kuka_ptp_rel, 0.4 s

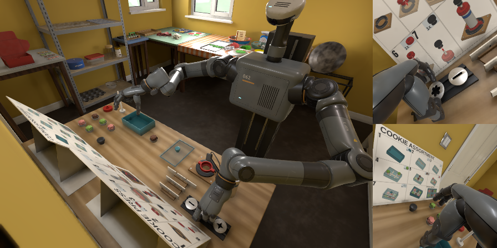R joints -2 70 0 128 19 -84 83, 536 -447 168, 31 -14 -94, 63 -71 31, 86, tips 16 -5 124, 28 97 125, 6 98 125, -13 40 67. L joints 53 48 -50 94 -140 73 -125, 616 97 22, -1 0 -100, -100 -5 1, 22, tips 17 -19 108, 26 -72 110, 6 -44 68, -13 -41 60. Torso joints 573. Base. Camera 893 229 647, -60 -51 -62, -66 75 2

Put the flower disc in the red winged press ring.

R: PTP_REL {A1 0.05, A2 0.01, A3 -0.04, A4 -0.03, A5 0.01, A6 -0.01, A7 0.00}
R: GRIP(85.9)
L: PTP_REL {A1 2.17, A2 1.12, A3 1.19, A4 1.17, A5 2.48, A6 2.57, A7 -0.61}
L: GRIP(7.2)
L: SET_middle({middle_x 0.0, middle_y 0.0, middle_z -1.0})
L: SET_ring({ring_x 0.0, ring_y -1.0, ring_z -0.9})
